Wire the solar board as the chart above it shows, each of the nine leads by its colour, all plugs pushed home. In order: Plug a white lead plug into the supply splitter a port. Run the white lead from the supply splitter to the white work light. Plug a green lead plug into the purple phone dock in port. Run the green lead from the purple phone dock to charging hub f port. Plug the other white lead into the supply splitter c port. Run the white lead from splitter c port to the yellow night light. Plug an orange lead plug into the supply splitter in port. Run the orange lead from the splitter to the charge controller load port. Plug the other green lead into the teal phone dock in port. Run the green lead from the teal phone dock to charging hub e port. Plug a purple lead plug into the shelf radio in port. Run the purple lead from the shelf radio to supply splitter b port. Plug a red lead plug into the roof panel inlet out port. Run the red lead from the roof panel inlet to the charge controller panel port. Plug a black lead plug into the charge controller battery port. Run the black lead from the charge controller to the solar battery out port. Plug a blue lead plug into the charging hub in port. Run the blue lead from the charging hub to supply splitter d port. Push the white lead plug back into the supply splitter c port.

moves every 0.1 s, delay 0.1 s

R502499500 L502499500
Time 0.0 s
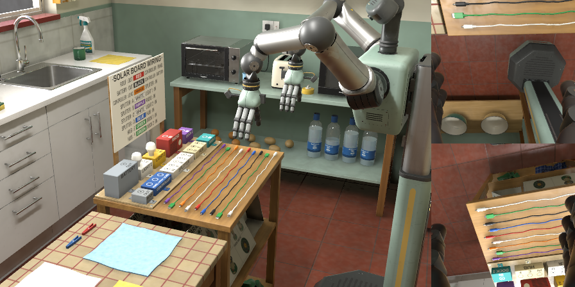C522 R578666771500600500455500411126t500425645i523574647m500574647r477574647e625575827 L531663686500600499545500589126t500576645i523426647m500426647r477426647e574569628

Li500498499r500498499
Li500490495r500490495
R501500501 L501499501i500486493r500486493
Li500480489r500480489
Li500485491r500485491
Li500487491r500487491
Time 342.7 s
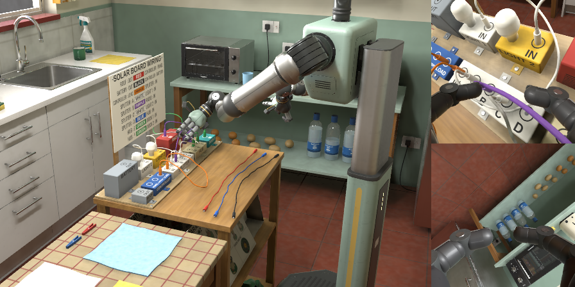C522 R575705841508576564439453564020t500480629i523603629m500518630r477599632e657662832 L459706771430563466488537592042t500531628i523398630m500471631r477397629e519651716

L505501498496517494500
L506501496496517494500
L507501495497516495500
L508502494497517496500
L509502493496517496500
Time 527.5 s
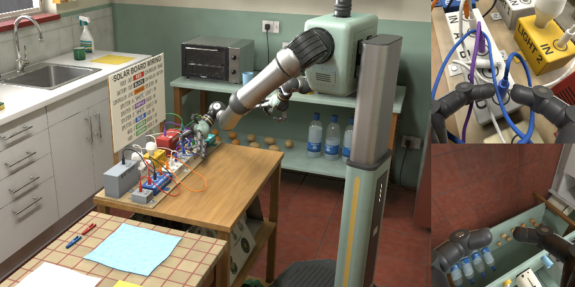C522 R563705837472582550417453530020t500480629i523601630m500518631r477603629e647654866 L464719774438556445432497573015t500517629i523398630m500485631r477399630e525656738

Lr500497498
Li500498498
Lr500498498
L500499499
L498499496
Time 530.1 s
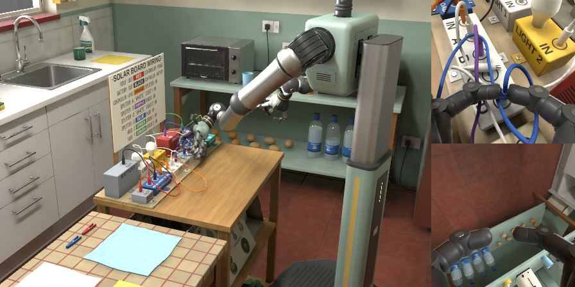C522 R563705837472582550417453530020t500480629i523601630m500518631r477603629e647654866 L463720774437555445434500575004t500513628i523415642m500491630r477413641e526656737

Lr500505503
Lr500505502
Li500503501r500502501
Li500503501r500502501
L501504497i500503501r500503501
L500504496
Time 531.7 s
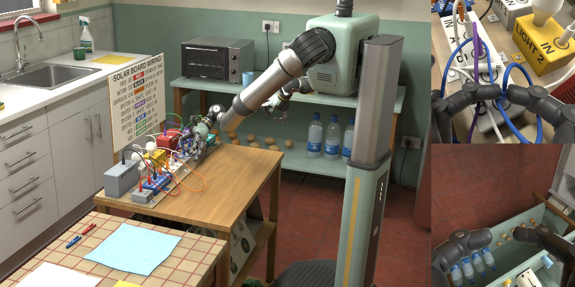C522 R563705837472582550417453530020t500480629i523601630m500518631r477603629e647654866 L463721773437555445434499575004t500512628i523421645m500491630r477422645e527658738

hold
hold
hold
hold
R496498497497502503500 L503505498
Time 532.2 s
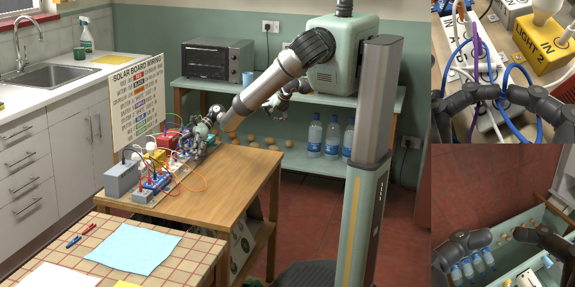C522 R563705837472582550417453530020t500480629i523601630m500518631r477603629e647654866 L463721773437555445434499575004t500512628i523421645m500490630r477422645e527658737

R493496495494504507500 L502500499i500501500
R491495493492505510500 L501499499t500495497i500495497m500510494r500494497
R490494491491505512500 L502499500t500498499i500483491m500504498r500484491
R488494489491506512500 L507493508501500499500t500505501i500482489m500495500r500482489
R487495488491506512500 L510486519503500497500t500509501i500483489m500490500r500483489
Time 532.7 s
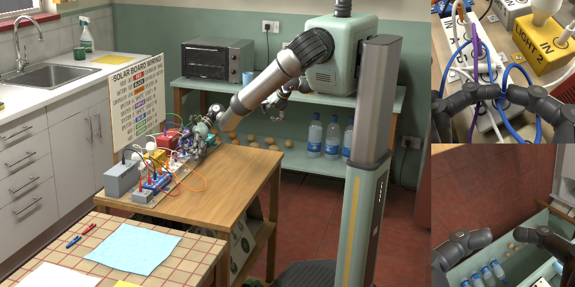C522 R560704835465583543425448540020t500480629i523601630m500518631r477603629e650656864 L463721773437555445434500575003t500512628i523419643m500491631r477419644e526657737

R485496487491506512500 L505476530506500493500t500514500i500490492m500486499r500488491
R484496486491506512500 L498470531509500490500t500513500i500493494m500486500
R483496485491506512500 L496472524510504490500t500512500m500488500
R482496484491505512500 L496481511509508491500t500508500i500497497m500493500r500497497
R481496482490505513500 L496489501509512493500i500497498
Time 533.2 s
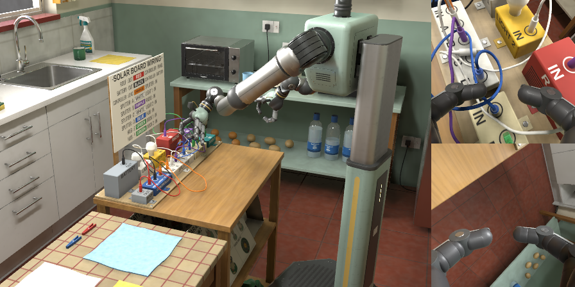C522 R550701828450580533445441559020t500480629i523601630m500518631r477603629e649659861 L464710788444569454436500577034t500526629i523400632m500474631r477400632e522651741

R481497482491506512500 L498496493508515495500e494515460
R481497482491506512500 L499498488507516497500i500497497e499520455
R479497483491506512500 L499499484507517498500
R480498482491506512500 L501499478506517499500i500499499
R480498482491506512500e495515479 L501498471505516501500
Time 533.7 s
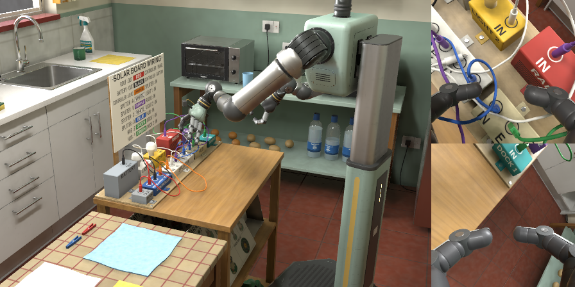C522 R538700819435572525465443575020t500480629i523601630m500518631r477603629e646665855 L462707785442580481460492591042t500531629i523398629m500471630r477400631e519658719

R480498482490506512500e498516476 L502497465503514504500
R480498482490506512500 L504497460502513507500
R480498483491506512500 L504497460501511510500
R480499483491506512500 L505498458500509512500
R480499484491506512500 L506497456499508514500
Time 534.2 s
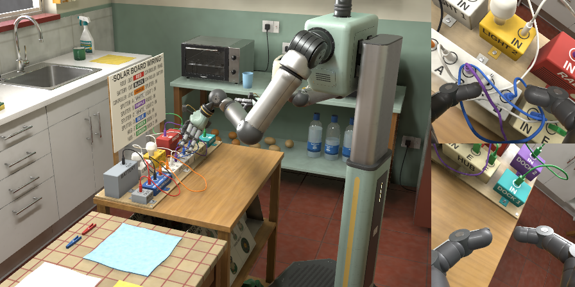C522 R526699810423560521486452587020t500480629i523601630m500518631r477603629e642672844 L463705766433574502486485598042t500531629i523397629m500471630r477400631e534670691

R480498485491506513500 L506497455498508515500t500497500m500502500r500498498
R482499484491506513500e493508483 L507497456498508516500t500494500m500505500
R483499485490506512500 L508498457498508517500t500491500m500508500
R483500487490506512500 L508497458497508517500t500496500m500505500
R485500488491505512500 L508496459497508516500t500497500m500505500r500497497
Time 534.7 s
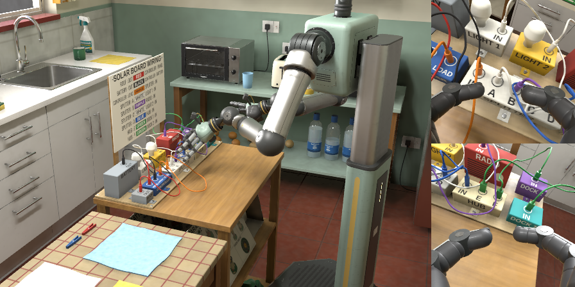C522 R516698802414547521504466594020t500480629i523601630m500518631r477603629e638677833 L465702745418556511504487599037t500528629i523397629m500474630r477400632e548665660

R486500489491506512500 L509496458496509515500m500505500
R487500490491506512500 L510496459497510514500t500498500e498461463
R489501490490506512500 L511495459498510514500t500497500e495459468
R490501492490506512500 L513495459498510513500t500499500m500501500e494460474
R493500494493504510500 L512495466499507509500t500498498i500501501m500504498r500497497
